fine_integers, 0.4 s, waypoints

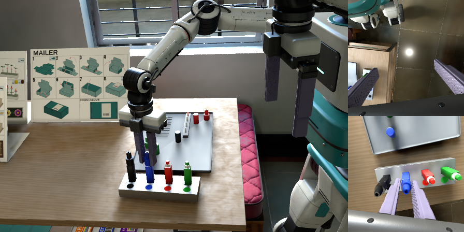R 575 -120 894, -1 0 -100, -82 58 1, 25. L 310 207 1200, 0 0 -100, 0 100 0, 128. Base. Camera 599 831 1591, -10 -86 -51, -99 16 -7
57488,-11972,89427,14437,-27843,-59,2514,31026,20734,120006,-29,31413,-10,12800,0,0,0

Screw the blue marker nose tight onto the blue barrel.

57483,-12026,89459,16067,-26963,-66,3644,30966,20710,119980,-38,31415,-13,12800,-38,-11,1
